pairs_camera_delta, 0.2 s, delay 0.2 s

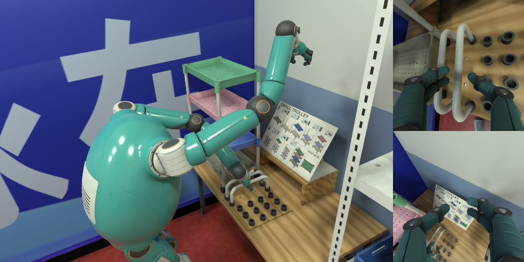R 435 -296 1177, 51 24 83, 83 10 -54, 32, tips 0 -25 145, 12 24 146, -12 24 147. L 269 269 1472, 34 36 87, 41 77 -48, 34, tips 0 26 146, 12 -25 147, -12 -25 147. Base. Camera 1660, -10 -87 -48

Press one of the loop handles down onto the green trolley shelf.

R: position x=+0 y=+0 z=+0 grip=+1 thumb thumb_x=+0 thumb_y=+0 thumb_z=+0 index index_x=+0 index_y=-1 index_z=+0 middle middle_x=+0 middle_y=+0 middle_z=+0 | L: position x=+6 y=+8 z=+18 grip=+1 thumb thumb_x=+0 thumb_y=+0 thumb_z=+0 index index_x=+0 index_y=+0 index_z=+0 middle middle_x=+0 middle_y=+0 middle_z=+0 | base forward=+0 left=+0 turn_left=+0.0
